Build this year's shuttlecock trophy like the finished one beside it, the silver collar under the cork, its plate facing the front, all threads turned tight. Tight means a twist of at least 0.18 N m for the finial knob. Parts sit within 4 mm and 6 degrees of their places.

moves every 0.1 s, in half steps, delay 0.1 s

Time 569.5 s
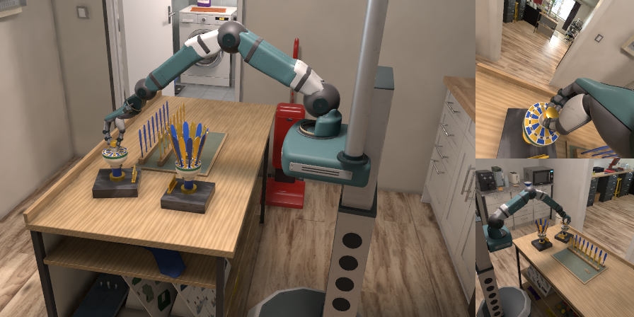C526 R394669626490598482411500546019t514529624i524562626m506564625e499570609

R500488500
R500484500t501511497m500495498
R500484500
hold
hold
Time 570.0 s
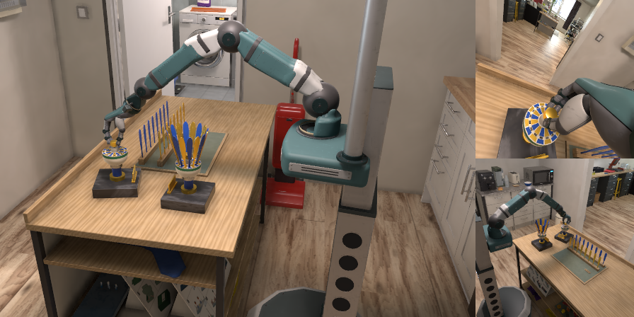C526 R394668626491598482411500546019t514529624i524562626m506564625e499569609

hold
hold
hold
R501502499503496500500
R500506500504494499500
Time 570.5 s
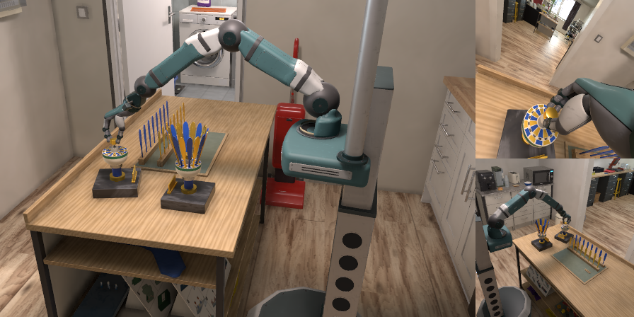C526 R394667626491598482411500546019t514529624i524562626m506564625e499569609

R500510500
R500510500501498499500
R500508500
R500508500
hold
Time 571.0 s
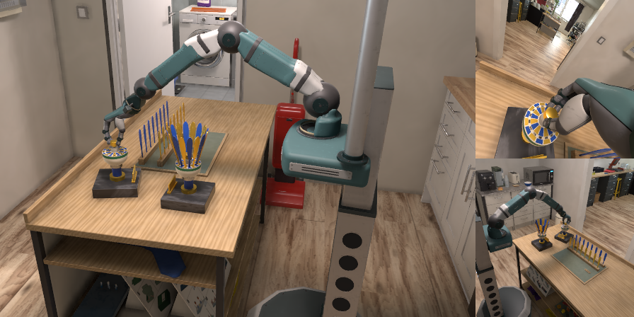C526 R394669626492598484410500543019t514529624i524562626m506564625e498570609

hold
Rt501508498i499496498m500497498
Rt500503500i500499500m500499500
Rt500499500i500501500m500501500
Rt500497500i500503500m500503500
Rt500495500i500505500m500505500
Rt501492499i500511499m500508500
Rt501496500i500508500m500505501
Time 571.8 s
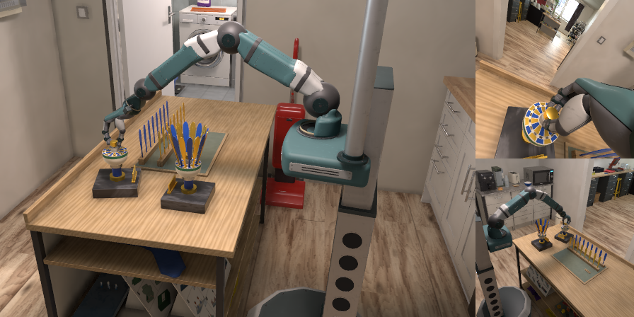C526 R394670626492598484410500543025t514526625i524565626m506567625e498571609

Rm500503500
R500500500500498500500i500501500
R500500500507492499500i500499500
R499500499513482496500
R499500499514478495500
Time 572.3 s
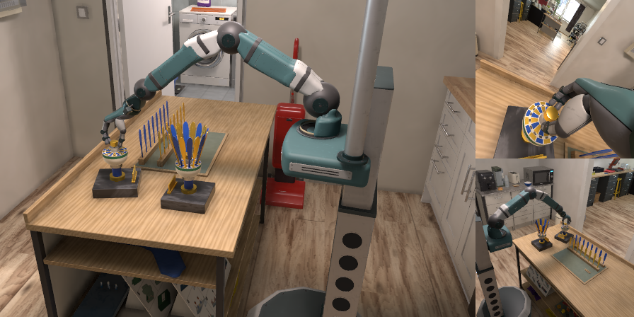C526 R394670626493599486409499541036t515522624i524572625m506572625e498571609

R499498499514478495500
R499498499514478495500
R499498496514480495500
R496500479509484497500
R495500463503490500500
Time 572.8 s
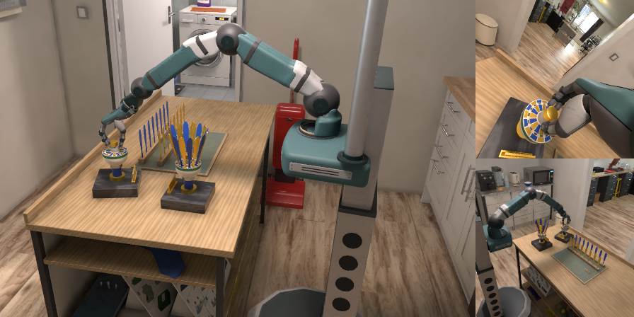C526 R394670626500600499402500522035t515522625i524572625m506572625e497572609

R508500468500494500500
R520498489500500500500
R525498537500506500500
R518500574500512500500
R490502565499510499500m499495499
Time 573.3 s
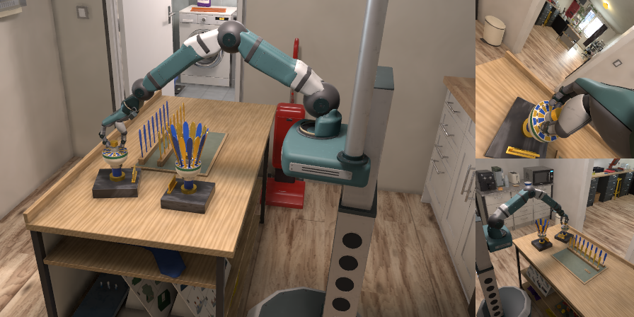C526 R397669623500600500402499519038t515522625i524572625m507576626e499569607

R463502530
R459502472500494500500m500499500
R477502430501488501500
R512498438501490501500
R539498474500498500500t505505500
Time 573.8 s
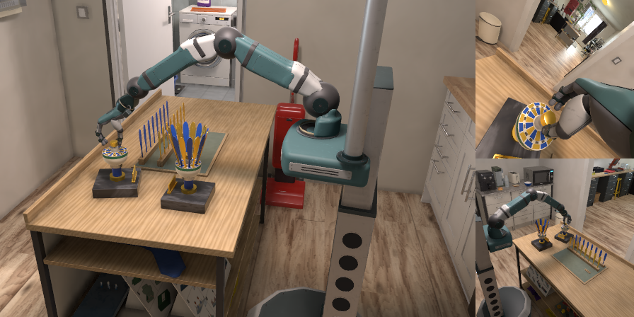C526 R391670624500600500402500519040t511517625i524572625m506572625e496574608

R539500532500506500500t502502500
R524500571500512500500
R492502563499510499500
R464500529
R459500472500494500500
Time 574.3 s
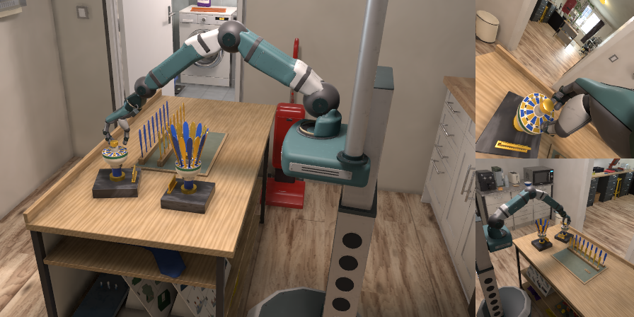C526 R396670630500600500403500523036t516522625i524573626m506572625e498571610

R476502432501488501500
R512500438t502501500
R539500474t504505499
R539498532500506500500t501502500
R523498573500512500500
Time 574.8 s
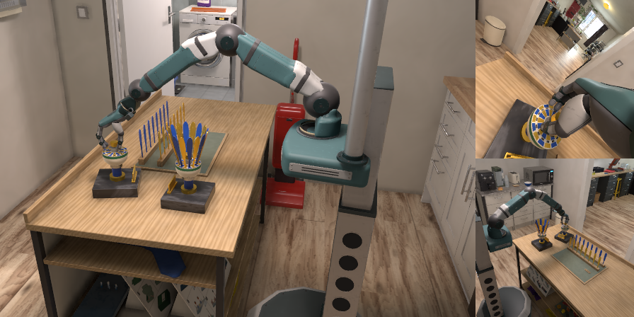C526 R395670621500600500402500518036t515521625i524572625m506572625e498571606

R490502565499510499500
R464502529
R461500471500494500500
R477500430500488500500
R511498437500490500500
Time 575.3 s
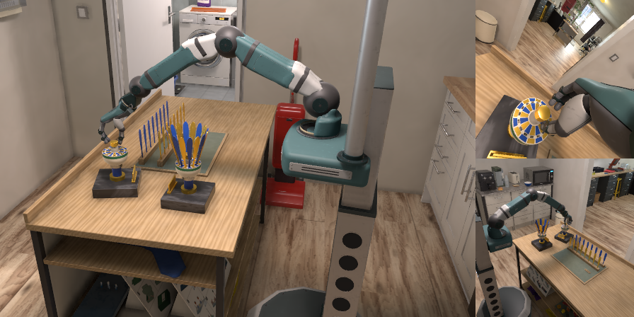C526 R392670629500600500402500522036t513521625i524572625m506572625e496575610

R539500474t504505499
R540500533500506500500
R524498574500512500500
R490502565500510500500t500499500
R464502529500504500500
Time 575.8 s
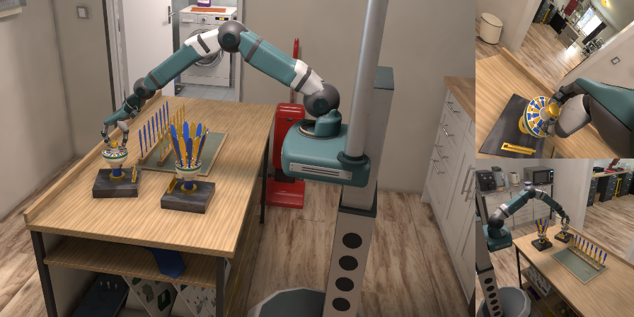C526 R397670627500600500402500521037t516523624i525575626m507573626e499570609

R460502470500494500500
R476500429500488500500
R512498438
R539500474t504506500
R540500533500506500500t501502500
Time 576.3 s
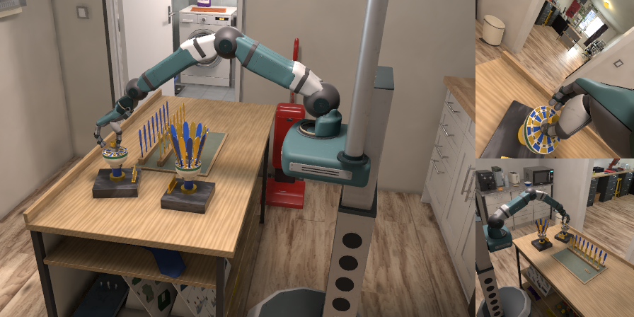C526 R392670621500600500402500518037t515520624i524572625m506572625e496573607

R524498574500512500500t500501500
R490502565
R464502529
R461500471500494500500
R476500429500488500500
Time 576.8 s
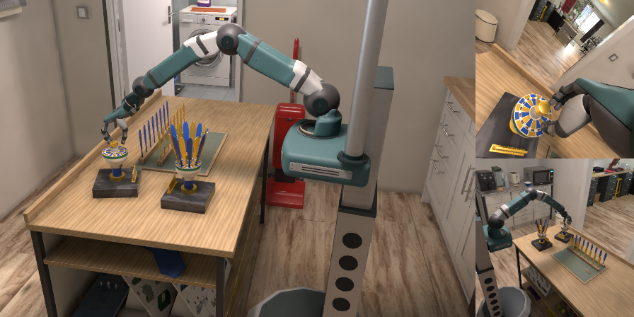C526 R394670631500600500403500523035t515522624i524572626m506572625e497573611

R511498437
R539500474t504505500
R540500533500506500500
R524498574500512500500
R490502565
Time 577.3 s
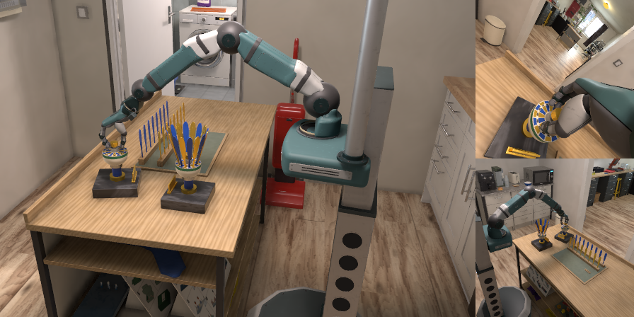C526 R396670623500600500402500519037t515522624i524572625m507576626e498570607

R464502529
R460500470500494500500
R476500429500490500500
R512498438500492500500t502501500
R539500474t504505499
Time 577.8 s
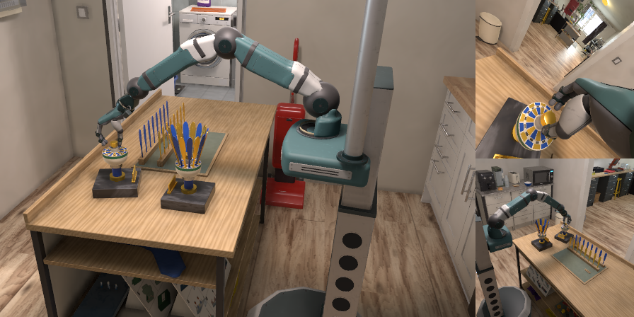C526 R391670624500600500402500519040t512517625i524572625m506572625e496575608

R540500533500506500500t501502500
R524500574500512500500
R490502565500510500500
R464500529
R460500470500494500500
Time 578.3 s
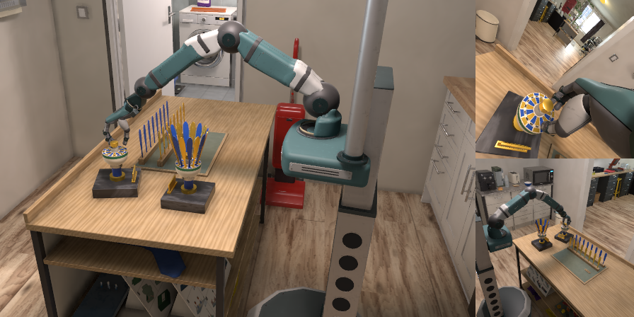C526 R396670630500600500403500523035t515522625i524573626m506572625e498571610

R476502429500488500500
R512500438t502501500
R539500474t505505499
R540498533500506500500
R524498574500512500500t501500500
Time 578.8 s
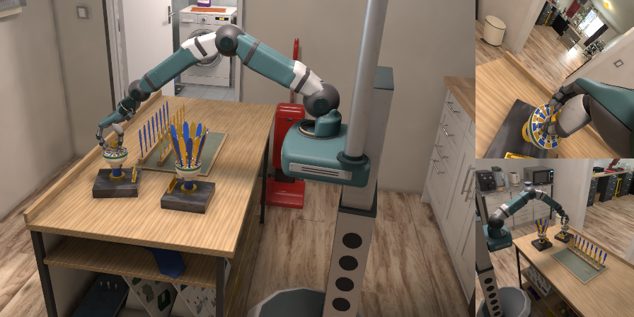C526 R395670621500600500402500518035t515522625i524572625m506572625e498571606

R490502565
R463502528t499500500
R460500470500494500500
R474500430500488500500
R501498441
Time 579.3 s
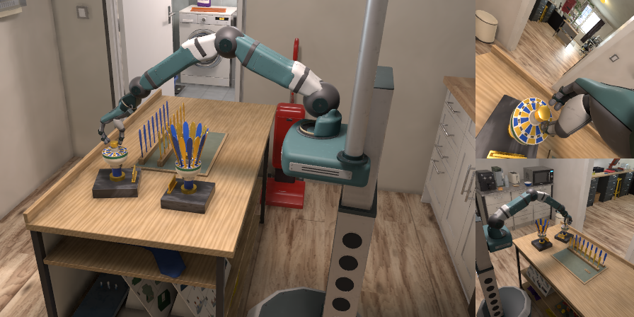C526 R392670629500600500402500521036t513521624i524572625m506572625e496575610

R516500476t505506500
R520502515500502500500t502502500
R515500536500506500500
R507500527
hold
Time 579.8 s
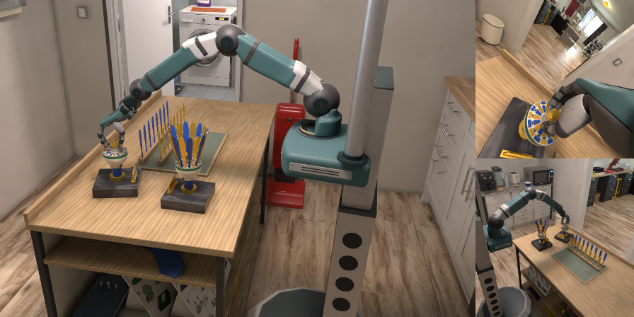C526 R394670625500600500402500519035t515522624i524572625m506572625e497572608

R500500503
hold
hold
hold
R496498479500496500500
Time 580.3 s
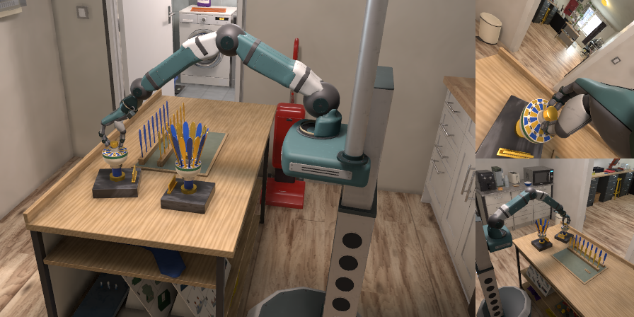C526 R394670626500600500402500520035t515522624i524572625m506572625e497572609

R494498462500494500500
R506498466
R521500490
R525500537500506500500
R517500572500512500500
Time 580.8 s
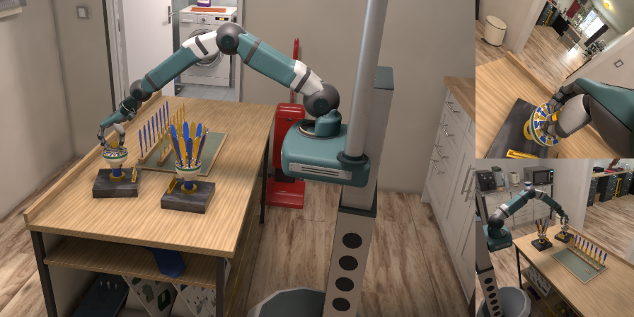C526 R395670621500600500402500517035t515522624i524572625m506572625e498570606

R490502565
R464500532
R459502472500494500500
R476502429500490500500
R512498438500492500500t502501500
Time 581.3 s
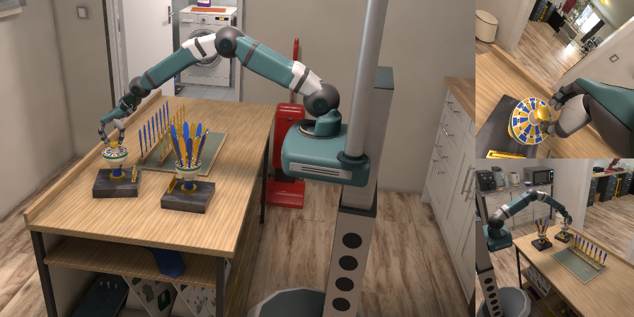C526 R392670629500600500402500521036t513521624i524572625m506572625e496575610

R539500474t505506500
R542500532500506500500t501502500
R524498571500512500500
R490502565500510500500
R464502529500504500500
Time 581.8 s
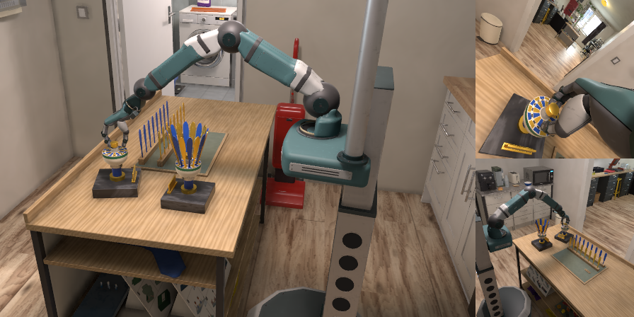C526 R397670627500600500402500521037t515522624i525575626m507574626e499570609

R461500471500494500500
R476500429500488500500
R510498438
R537500475t504505500
R542500532500506500500
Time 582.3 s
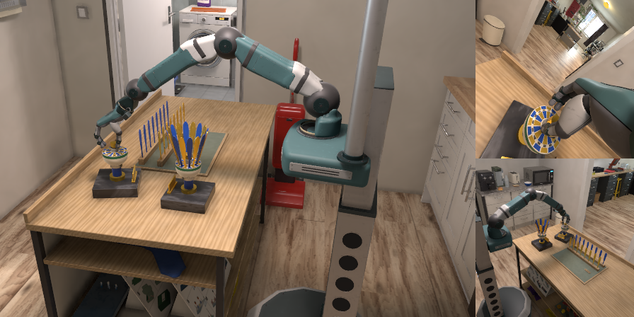C526 R392670621500600500402500518037t514520625i524572625m506572625e496573607

R526500573500512500500
R490502565
R464502529
R461500471500494500500
R476500429500488500500
